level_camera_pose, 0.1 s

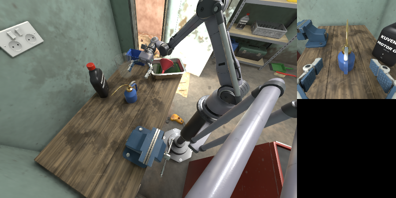R -69 435 470, -46 38 -80, -86 1 50, 106. Camera 580, 0 83 56, 100 0 0
R483609368454538420414501550106

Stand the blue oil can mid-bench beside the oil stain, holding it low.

done
